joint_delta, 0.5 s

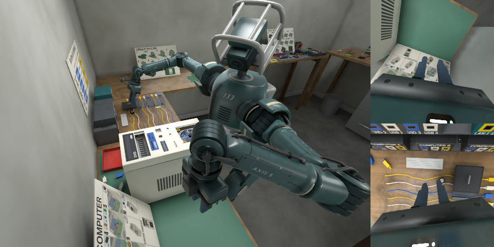R joints 115 85 -124 87 -85 61 -13, 464 -535 124, 34 5 -94, 24 -97 4, 22. L joints 127 70 -103 99 106 -110 38, 400 390 326, 0 0 -100, -14 99 0, 27. Torso joints 339. Base. Camera 534 601 759, -30 -74 -60, -93 37 2

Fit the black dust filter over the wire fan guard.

R369434507231676397379500 B500500500
